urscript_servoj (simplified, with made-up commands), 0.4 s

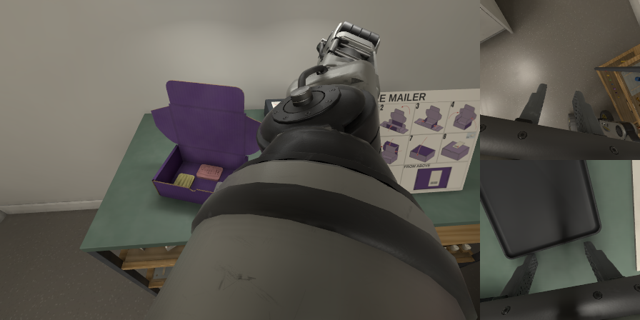R joints 62 96 -138 43 -31 49 -103, 18 -772 17, -15 -8 -99, -46 89 0, 70. L joints 72 63 -76 96 78 -74 17, 506 323 142, 26 -8 -96, -28 -96 1, 40. Torso joints 437. Base. Head -69 46. Camera 69 -75 511, 25 -65 -72, -93 -36 0
right: servoj([1.0773, 1.6751, -2.4022, 0.7454, -0.5348, 0.8557, -1.7904])
right: rq_move(92)
left: servoj([1.2641, 1.0926, -1.3220, 1.6732, 1.3592, -1.2936, 0.2880])
left: rq_move(162)
set_torso([0.437])
set_base([0.000, 0.000, 0.0000])
set_head([-1.2022, 0.8001])

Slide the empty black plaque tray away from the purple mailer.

right: servoj([0.9906, 1.7651, -2.1522, 0.8500, -0.7552, 0.8877, -1.6633])
left: servoj([1.2653, 1.0924, -1.3216, 1.6727, 1.3601, -1.2951, 0.2875])
set_base([0.000, 0.000, 0.0004])
set_head([-1.2000, 0.8000])
